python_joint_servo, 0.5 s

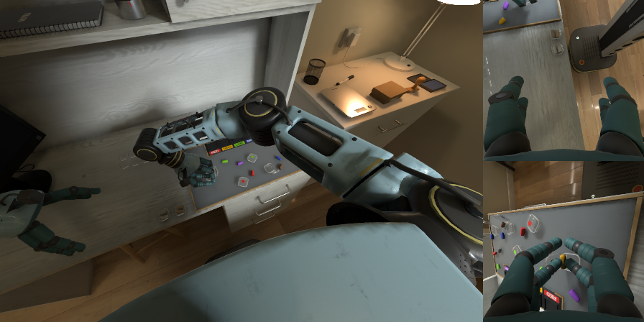R joints 85 -9 -111 63 98 -105 -17, 402 -18 48, -24 -52 -82, -5 85 -53, 2, tips 19 -9 131, 19 9 131, -19 10 131, -19 -10 131. L joints 116 94 -115 124 -68 83 -161, 346 295 164, -7 -42 -91, -99 17 -1, 112, tips 19 66 131, 19 -66 131, -19 -66 131, -19 66 131. Torso joints 626. Base. Head -22 57. Camera 118 -24 563, 50 -20 -84, -37 -93 0
right.servo_j([1.483, -0.157, -1.931, 1.094, 1.715, -1.828, -0.304])
right.gripper.move(0.002)
right.move_thumb(0.019, -0.009, 0.131)
right.move_index(0.019, 0.009, 0.131)
right.move_middle(-0.019, 0.010, 0.131)
right.move_ring(-0.019, -0.010, 0.131)
left.servo_j([2.018, 1.646, -2.000, 2.159, -1.181, 1.448, -2.812])
left.gripper.move(0.112)
left.move_thumb(0.019, 0.066, 0.131)
left.move_index(0.019, -0.066, 0.131)
left.move_middle(-0.019, -0.066, 0.131)
left.move_ring(-0.019, 0.066, 0.131)
torso.move(0.626)
base.move(0.000, 0.000, 0.000)
head.move(-0.383, 0.996)

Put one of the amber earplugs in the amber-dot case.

right.servo_j([1.461, -0.166, -1.945, 1.044, 1.690, -1.811, -0.342])
right.gripper.move(0.012)
right.move_thumb(0.019, -0.014, 0.131)
right.move_index(0.019, 0.014, 0.131)
right.move_middle(-0.019, 0.015, 0.131)
right.move_ring(-0.019, -0.015, 0.130)
